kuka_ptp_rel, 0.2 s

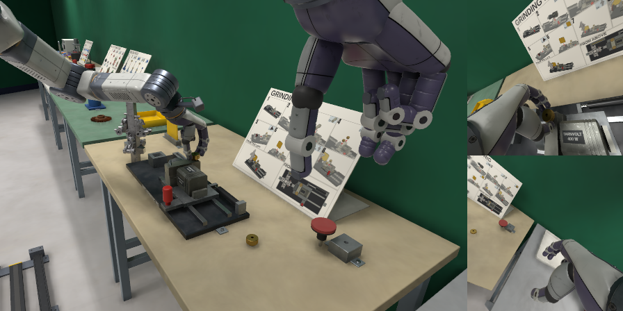R joints -17 116 18 120 90 -45 36, 501 -328 367, 0 0 -100, 98 17 0, 71, tips 15 4 124, 23 90 126, 6 90 125, -10 41 66, -22 39 59. L joints 32 51 -49 116 19 -93 85, 511 291 121, 1 -1 -100, -79 -61 0, 27, tips 15 -26 124, 24 -68 125, 6 -67 125, -10 -40 66, -21 -39 59. Torso joints 780. Base. Camera 328 -535 466, 32 87 -38, 94 -33 4

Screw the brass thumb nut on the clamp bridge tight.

R: PTP_REL {A1 0.08, A2 0.13, A3 0.15, A4 -0.07, A5 0.28, A6 -0.14, A7 -0.10}
R: GRIP(71.0)
L: PTP_REL {A1 1.43, A2 -3.22, A3 -0.30, A4 -1.99, A5 -1.03, A6 -7.29, A7 7.45}
L: GRIP(21.6)
SET_torso({t1 -1.5})
